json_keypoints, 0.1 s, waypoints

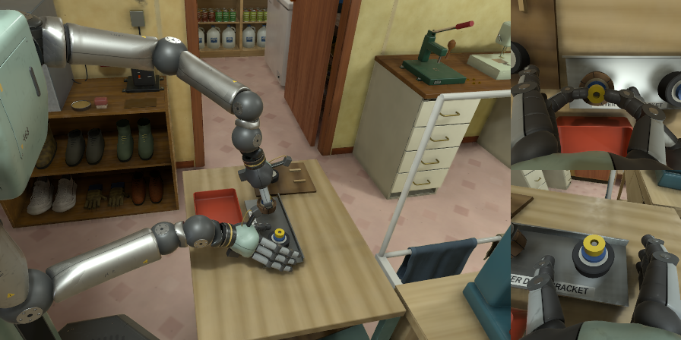R 633 -69 32, 89 9 -45, 17 -98 13, 126, tips 0 -76 145, 23 74 147, 0 74 147, -23 74 147. L 641 76 58, 30 1 -95, -8 -100 -4, 17, tips 0 19 128, 23 -86 142, 0 -16 131, -23 -86 142. Base. Camera 397 -691 769, 20 77 -60, 97 -22 4
{"right": {"points": [527.0, -80.0, 86.6, 621.3, 2.2, 22.5, 645.6, -140.6, 41.7], "thumb": [0.0, -75.5, 145.0], "index": [23.0, 73.7, 146.7], "middle": [0.0, 73.7, 146.7], "ring": [-23.0, 73.7, 146.7]}, "left": {"points": [605.4, 74.6, 172.3, 639.9, 57.5, 57.2, 643.1, 94.8, 58.7], "thumb": [0.0, 19.3, 128.2], "index": [23.0, -86.3, 141.5], "middle": [0.0, -15.9, 130.7], "ring": [-23.0, -86.2, 141.5]}, "base": [0.0, 0.0, 0.000]}

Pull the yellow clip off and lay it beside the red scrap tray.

{"right": {"points": [525.1, -75.9, 77.9, 620.0, 2.3, 10.0, 643.1, -139.6, 36.0], "thumb": [0.0, -77.5, 145.0], "index": [23.0, 73.6, 146.8], "middle": [0.0, 73.6, 146.8], "ring": [-23.0, 73.6, 146.8]}, "left": {"points": [605.3, 76.1, 184.9, 641.2, 64.9, 70.4, 643.1, 88.1, 71.1], "thumb": [0.0, -0.4, 116.0], "index": [23.0, -82.8, 142.7], "middle": [0.0, 16.2, 105.4], "ring": [-23.0, -82.8, 142.7]}, "base": [-0.2, -0.2, 0.000]}
